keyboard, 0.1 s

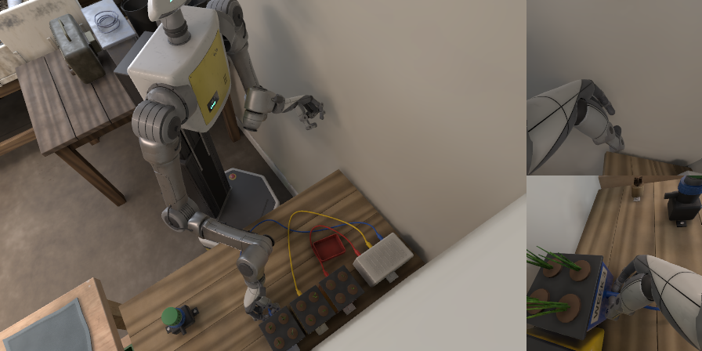R -68 1140 124, 63 70 -33, -76 50 -41, 0, tips 18 39 122, 20 62 123, 7 49 67, -11 46 60. L 121 879 711, 64 57 -51, -63 0 -78, 13, tips 16 -30 122, 18 -71 123, 7 -47 80, -11 -43 71. Base. Camera 2023, -7 86 50, 100 9 0

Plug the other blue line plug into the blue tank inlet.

R> thumb 0 -3 1 index -1 3 1 L> x1
